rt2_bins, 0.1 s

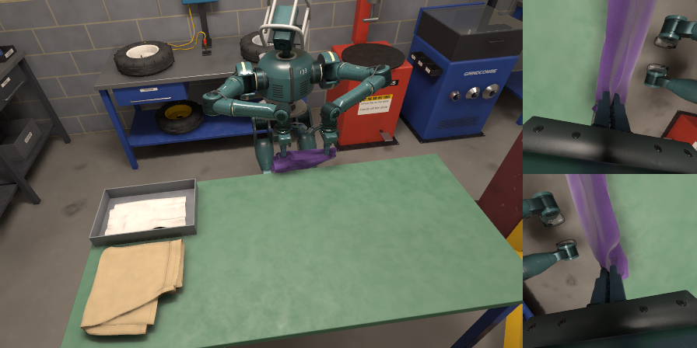R 457 -110 911, 1 1 -100, 100 -4 1, 3. L 462 84 890, 1 1 -100, -100 4 -1, 4. Base. Camera 1525 -349 1823, -72 9 -69, 17 98 -5

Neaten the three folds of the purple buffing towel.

0 128 128 127 128 128 128 255 128 128 126 128 128 128 255 128 128 128
